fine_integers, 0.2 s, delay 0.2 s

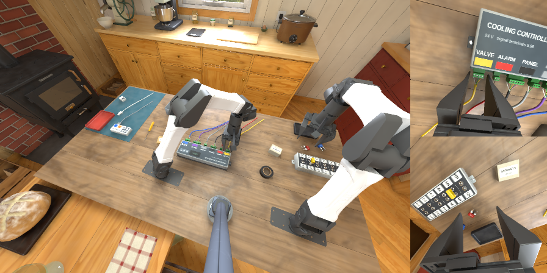R 396 -288 116, -5 -1 -100, 28 96 -3, 72. L 278 42 26, -17 0 -98, -6 100 1, 35. Camera -92 26 635, 54 21 -81, 35 -93 0
39629,-28782,11634,-4438,-30653,295,7247,27823,4172,2627,909,-29646,-28,3479

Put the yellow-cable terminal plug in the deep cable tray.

39630,-28786,11633,-4438,-30652,295,7247,27847,3994,2616,927,-29656,73,971
